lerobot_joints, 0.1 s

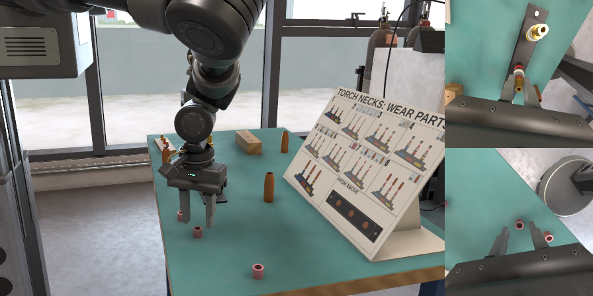R joints 81 46 -123 124 -60 -26 106, 352 -310 42, 1 0 -100, -83 56 -1, 42. L joints 95 -4 -113 103 -66 0 111, 420 -6 139, 0 0 -100, -99 -10 0, 19. Torso joints 833. Base. Camera 240 -972 414, 23 92 -31, 97 -24 1
{"right_j1.pos": 81.5, "right_j2.pos": 46.4, "right_j3.pos": -122.7, "right_j4.pos": 124.1, "right_j5.pos": -59.5, "right_j6.pos": -26.2, "right_j7.pos": 106.1, "right_grip.pos": 38, "left_j1.pos": 95.3, "left_j2.pos": -3.8, "left_j3.pos": -113.5, "left_j4.pos": 102.6, "left_j5.pos": -65.5, "left_j6.pos": -0.2, "left_j7.pos": 111.2, "left_grip.pos": 17, "t1.pos": 832.9, "forward.pos": 0.0, "left.pos": 0.0, "turn_left.pos": 0.0}

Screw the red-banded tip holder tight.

{"right_j1.pos": 80.8, "right_j2.pos": 46.4, "right_j3.pos": -122.7, "right_j4.pos": 123.4, "right_j5.pos": -58.9, "right_j6.pos": -26.4, "right_j7.pos": 105.4, "right_grip.pos": 38, "left_j1.pos": 97.4, "left_j2.pos": -5.3, "left_j3.pos": -117.5, "left_j4.pos": 102.6, "left_j5.pos": -61.0, "left_j6.pos": 1.1, "left_j7.pos": 81.9, "left_grip.pos": 11, "t1.pos": 837.4, "forward.pos": 0.0, "left.pos": 0.0, "turn_left.pos": 0.0}
